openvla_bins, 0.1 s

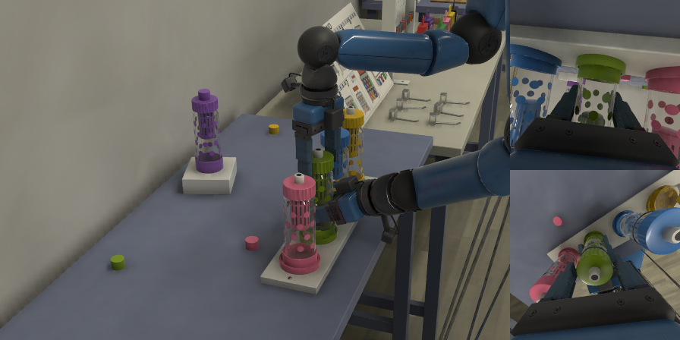R 122 -18 1414, 4 90 44, 69 -34 64, 70. L 118 78 1467, -73 19 66, -56 38 -73, 60. Base. Camera 793, -4 -90 -44

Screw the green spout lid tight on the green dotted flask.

128 128 128 127 100 114 189 128 128 128 128 128 128 130 128 128 128
